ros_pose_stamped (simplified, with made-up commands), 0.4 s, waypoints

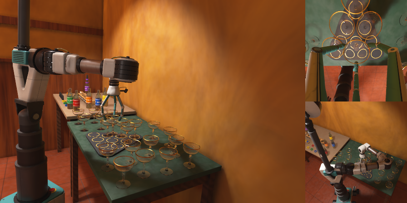R 343 -314 162, -1 0 -100, -84 -54 1, 80, tips 0 -45 199, 42 24 200, -39 23 199. Base. Camera -574 -1139 534, 84 50 -20, 52 -85 7
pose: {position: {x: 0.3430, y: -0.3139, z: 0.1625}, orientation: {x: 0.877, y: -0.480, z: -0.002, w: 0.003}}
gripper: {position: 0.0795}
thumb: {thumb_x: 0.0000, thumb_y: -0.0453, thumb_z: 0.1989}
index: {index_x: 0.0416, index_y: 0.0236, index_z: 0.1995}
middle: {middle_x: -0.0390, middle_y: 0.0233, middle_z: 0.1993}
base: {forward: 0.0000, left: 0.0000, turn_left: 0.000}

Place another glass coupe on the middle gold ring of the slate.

pose: {position: {x: 0.3427, y: -0.3137, z: 0.1415}, orientation: {x: 0.877, y: -0.480, z: -0.002, w: 0.001}}
gripper: {position: 0.0650}
thumb: {thumb_x: 0.0000, thumb_y: -0.0333, thumb_z: 0.1981}
index: {index_x: 0.0249, index_y: 0.0135, index_z: 0.1966}
middle: {middle_x: -0.0241, middle_y: 0.0138, middle_z: 0.1971}
base: {forward: 0.0001, left: 0.0000, turn_left: 0.000}
